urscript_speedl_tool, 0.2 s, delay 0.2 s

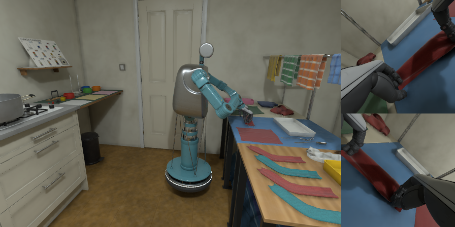R 641 520 1481, 0 100 0, 98 1 -18, 0, tips 13 41 125, 23 46 124, 5 50 126. L 680 526 1670, -1 100 0, -98 -1 18, 20, tips 15 -29 125, 21 -65 126, 4 -64 125. Base. Camera 1322, 0 29 96, 100 0 0

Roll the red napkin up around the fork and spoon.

speedl(in_tool([0.000, 0.000, 0.000, 0.00, 0.00, 0.00]), a=5) # right
rq_move(254) # right
set_thumb([0.000, 0.000, 0.000]) # right
set_index([0.000, 0.000, 0.000]) # right
set_middle([0.000, 0.000, 0.000]) # right
speedl(in_tool([0.000, 0.017, -0.066, 0.00, 0.00, 0.00]), a=5) # left
rq_move(201) # left
set_thumb([0.000, 0.000, 0.000]) # left
set_index([0.002, 0.005, -0.002]) # left
set_middle([0.000, 0.000, 0.000]) # left
set_base([0.000, 0.000, 0.00])
